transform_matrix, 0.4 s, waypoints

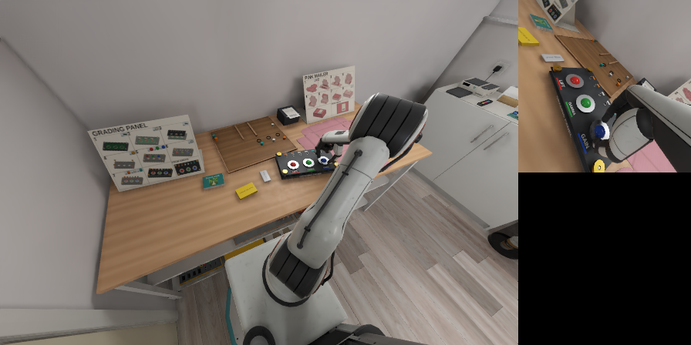R 454 -444 67, -1 1 -100, 93 37 0, 24, tips 22 36 177, 22 99 178, 9 62 105, -14 57 94, -30 55 85. Base. Camera 11 124 732, 58 -25 -78, -40 -92 0
matrix: -0.367 0.930 -0.005 0.454 0.930 0.367 0.008 -0.444 0.009 -0.002 -1.000 0.067; gripper: 0.024; thumb: 0.022 0.036 0.177; index: 0.022 0.099 0.178; middle: 0.009 0.062 0.105; ring: -0.014 0.057 0.094; little: -0.030 0.055 0.085
base: 0.000 0.000 0.000

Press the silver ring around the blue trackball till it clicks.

matrix: -0.366 0.931 0.001 0.452 0.930 0.366 0.015 -0.443 0.013 0.006 -1.000 0.052; gripper: 0.007; thumb: 0.022 0.044 0.175; index: 0.022 0.091 0.177; middle: 0.009 0.062 0.101; ring: -0.014 0.057 0.090; little: -0.029 0.055 0.081
